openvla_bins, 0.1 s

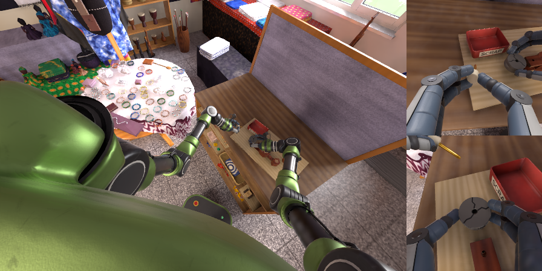R 334 26 942, -36 -27 89, 88 -41 23, 40, tips 0 -28 144, 12 29 146, -12 29 146. L 224 -61 934, 74 3 68, 38 81 -45, 4, tips 0 12 143, 12 -9 146, -12 -9 146. Base. Camera 890, 0 -49 -87

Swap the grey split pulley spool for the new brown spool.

130 121 129 124 134 138 50 128 128 128 128 128 128 128 128 128 128 128 128 128 128 128 0 128 128 128 128 128 128 128 128 128 128 128 128
